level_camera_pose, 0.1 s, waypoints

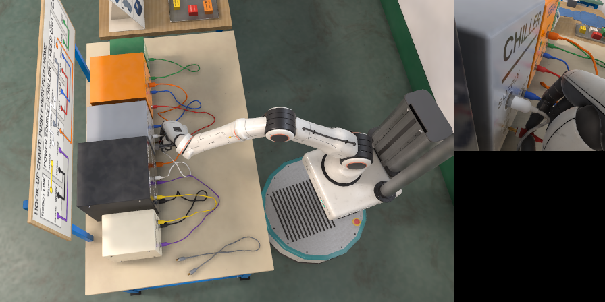R -256 1641 707, -40 91 -6, -13 0 99, 0, tips 24 52 155, 26 79 157, 9 65 88, -14 62 79, -31 60 72. Base. Camera 1683, 2 93 38, 100 -3 0
R436910427460591494487500599000t500500500i500500500m500500500r500500500l500500500 B500500500

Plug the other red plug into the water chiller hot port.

R435910427462592496487499599000t501510495i502489494l501500500 B499501500
